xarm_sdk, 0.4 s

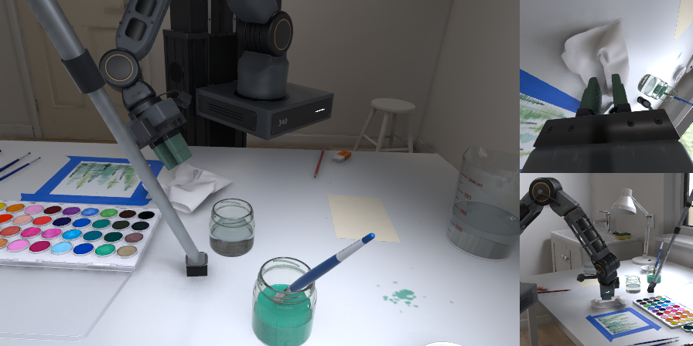R 202 -399 58, 55 22 -81, 75 29 59, 20. Camera 759 -800 358, -59 68 -43, 74 67 5
arm.set_servo_cartesian([201.6, -399.4, 58.4, 143.7, -0.1, 111.3])
arm.set_gripper_position(181)

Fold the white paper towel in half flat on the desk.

arm.set_servo_cartesian([210.9, -394.7, 54.3, 160.9, 0.0, 111.3])
arm.set_gripper_position(208)
